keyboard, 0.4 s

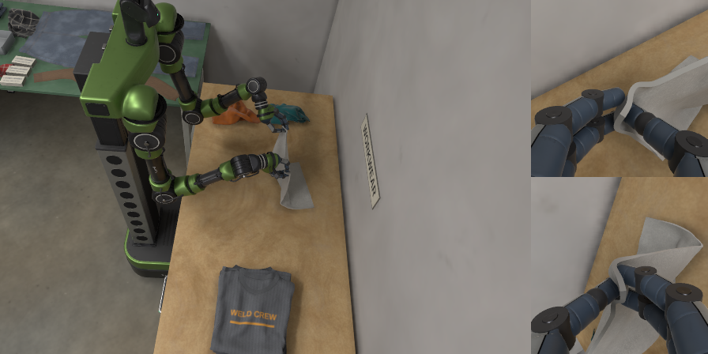R 226 1350 965, 67 72 17, -62 67 -42, 0, tips 0 -6 146, 12 4 147, -12 5 147. L 225 1348 1207, 77 61 -16, -44 34 -83, 0, tips 0 7 145, 12 -4 147, -12 -2 147. Base. Camera 2432, 8 82 57, 99 -10 0

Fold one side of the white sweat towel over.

R> a35 f38 j2 L> a36 f38 k1 q1 j3
